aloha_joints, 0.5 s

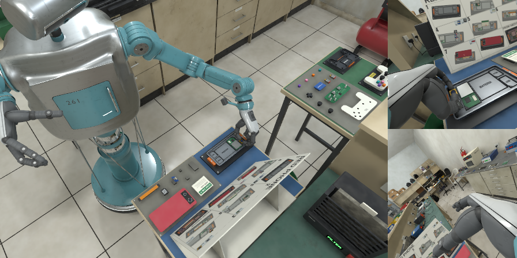R joints 85 35 -40 141 45 -98 148, 449 -67 428, 47 85 -23, 84 -51 -19, 96, tips 15 -12 123, 21 106 124, 4 106 125. L joints -4 42 32 97 65 -66 6, 435 501 20, 15 -39 -91, -95 -30 -3, 5, tips 18 -32 107, 18 -60 108, 6 -45 62. Torso joints 309. Base. Camera 907 107 930, -54 22 -81, 40 91 -2
[-0.064, 0.737, 0.551, 1.696, 1.140, -1.160, 0.099, 0.05, 0.018, -0.032, 0.107, 0.018, -0.060, 0.108, 0.006, -0.045, 0.062, 1.476, 0.608, -0.693, 2.461, 0.792, -1.708, 2.578, 1.00, 0.015, -0.012, 0.123, 0.021, 0.106, 0.124, 0.004, 0.106, 0.125, 0.309, 0.000, 0.000, 0.000]

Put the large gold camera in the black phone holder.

[-0.064, 0.737, 0.552, 1.696, 1.140, -1.160, 0.098, 0.11, 0.018, -0.029, 0.107, 0.018, -0.062, 0.108, 0.006, -0.045, 0.062, 1.476, 0.608, -0.693, 2.461, 0.792, -1.708, 2.578, 1.00, 0.015, -0.012, 0.123, 0.021, 0.106, 0.124, 0.004, 0.106, 0.125, 0.309, 0.000, 0.000, 0.000]
